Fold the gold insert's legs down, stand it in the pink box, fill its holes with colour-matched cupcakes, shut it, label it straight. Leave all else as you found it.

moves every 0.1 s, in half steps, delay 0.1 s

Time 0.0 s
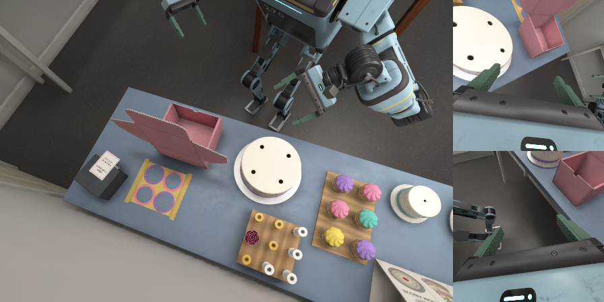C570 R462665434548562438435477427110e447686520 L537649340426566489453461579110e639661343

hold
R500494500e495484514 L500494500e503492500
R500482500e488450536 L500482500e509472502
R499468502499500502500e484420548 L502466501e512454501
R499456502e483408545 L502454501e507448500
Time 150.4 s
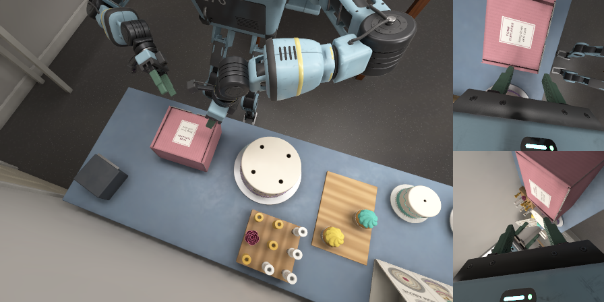C570 R448654356548535420516586548059e372658455 L482657336470595506532504595060e574593342

hold
hold
hold
hold
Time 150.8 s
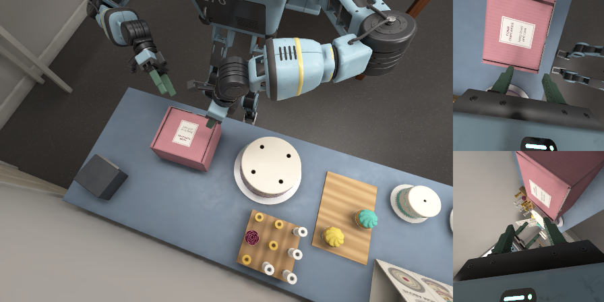C570 R448654356548535420516586548059e372658455 L482657336470595506532504595060e574593342

hold
hold
hold
hold
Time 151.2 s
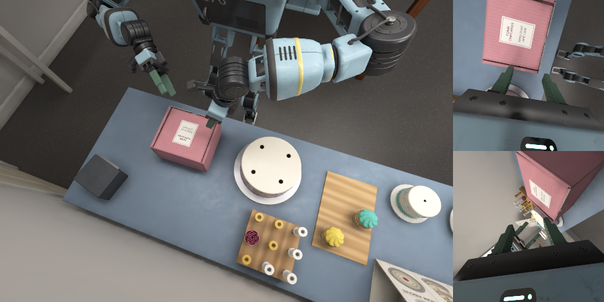C570 R448654356548535420516586548059e372658455 L482657336470595506532504595060e574593342

done
